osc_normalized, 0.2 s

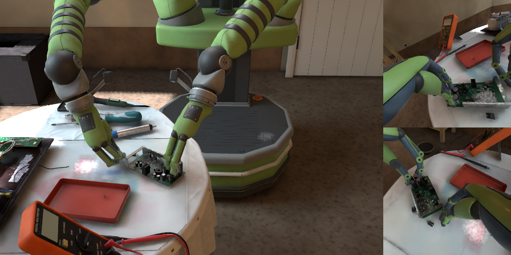R 787 -276 25, -40 29 -87, 91 21 -35, 0, tips 15 38 145, 24 45 144, 7 45 145. L 843 -126 41, 3 -24 -97, -98 20 -8, 24, tips 15 -19 147, 24 -55 146, 6 -61 143. Camera 1600 -34 604, -85 -6 -52, -6 100 -2

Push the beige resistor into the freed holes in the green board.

[0.003, -0.001, 0.000, 0.000, 0.000, 0.000, 1.00, 0.000, 0.000, 0.000, 0.000, 0.000, 0.000, 0.000, 0.000, 0.000, 0.000, 0.000, 0.000, 0.000, 0.000, 0.000, 0.86, 0.000, 0.000, 0.000, 0.000, 0.000, 0.000, 0.000, 0.000, 0.000]
